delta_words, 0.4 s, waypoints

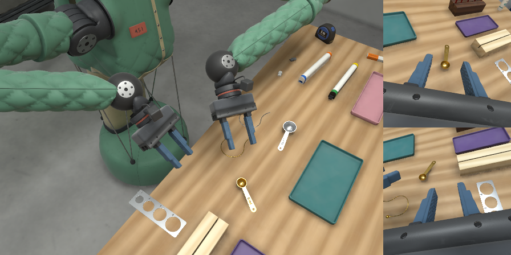R -18 639 409, 64 61 -46, -58 0 -82, 36. L 138 660 469, 25 54 -81, -95 -2 -31, 50. Camera 782, 1 79 62, 100 -1 0

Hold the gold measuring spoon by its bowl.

R right 11 down 29 near 1 tipright 1 L left 3 down 55 near 33 ccw 1 tipright 1
